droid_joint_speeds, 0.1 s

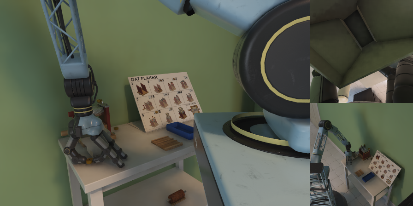R joints 12 45 -29 118 44 29 103, 512 -329 805, -2 0 -100, -100 -6 2, 20, tips 0 -24 157, 30 115 165, 0 19 159, -30 115 165. Torso joints 506. Base. Camera 216 295 1155, 9 -97 -22, -100 -9 -4

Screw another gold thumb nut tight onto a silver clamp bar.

[-0.12, -0.17, -0.12, 0.09, -0.11, 0.08, 0.06, 0.97, 0.000, 0.000, 0.000, 0.000, -0.011, 0.008, 0.000, 0.000, 0.000, 0.000, -0.013, 0.006, 0.000, 0.000, 0.000, 0.00]
